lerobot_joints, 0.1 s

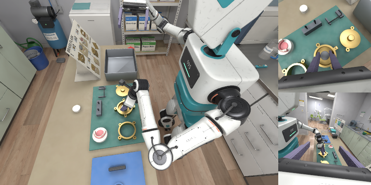R joints 56 65 -12 95 -42 91 -41, 407 -246 1287, 11 94 -33, 99 -11 1, 128. L joints 63 25 -70 113 -130 95 58, 466 38 927, 36 -13 -93, -34 -94 0, 39. Torso joints 392. Base. Camera 419 445 1615, -6 -60 -80, -100 5 4
{"right_j1.pos": 56.3, "right_j2.pos": 65.4, "right_j3.pos": -12.1, "right_j4.pos": 95.4, "right_j5.pos": -42.1, "right_j6.pos": 90.6, "right_j7.pos": -40.5, "right_grip.pos": 100, "left_j1.pos": 63.1, "left_j2.pos": 24.9, "left_j3.pos": -70.3, "left_j4.pos": 113.1, "left_j5.pos": -129.6, "left_j6.pos": 94.5, "left_j7.pos": 58.1, "left_grip.pos": 30, "t1.pos": 391.8, "forward.pos": 0.0, "left.pos": 0.0, "turn_left.pos": 0.0}

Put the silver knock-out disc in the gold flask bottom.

{"right_j1.pos": 56.3, "right_j2.pos": 65.4, "right_j3.pos": -12.1, "right_j4.pos": 95.4, "right_j5.pos": -42.1, "right_j6.pos": 90.6, "right_j7.pos": -40.5, "right_grip.pos": 100, "left_j1.pos": 62.0, "left_j2.pos": 25.1, "left_j3.pos": -71.2, "left_j4.pos": 112.8, "left_j5.pos": -130.8, "left_j6.pos": 93.3, "left_j7.pos": 57.9, "left_grip.pos": 28, "t1.pos": 391.8, "forward.pos": -0.1, "left.pos": 0.0, "turn_left.pos": 0.0}
